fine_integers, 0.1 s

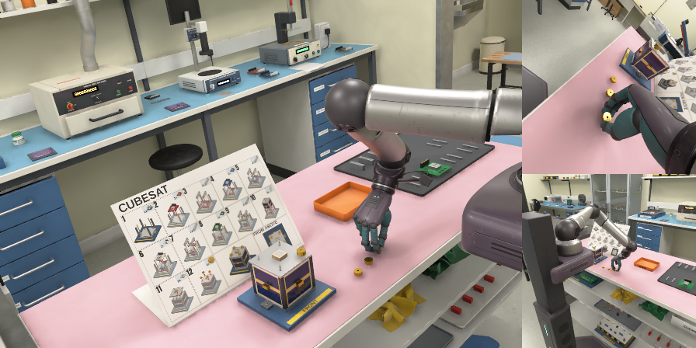R 448 -1 874, 0 0 -100, -7 100 0, 11, tips 15 32 124, 24 58 125, 6 58 125, -10 43 56, -22 42 51. Base. Camera -223 833 1585, 73 -55 -41, -64 -75 -14
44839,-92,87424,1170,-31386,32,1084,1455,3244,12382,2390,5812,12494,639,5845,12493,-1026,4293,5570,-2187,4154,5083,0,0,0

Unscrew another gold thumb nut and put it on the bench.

44855,-102,87298,1223,-31393,31,11,1454,3795,12232,2289,5561,12393,586,5546,12344,-1039,4319,5530,-2116,4074,5175,5,0,0
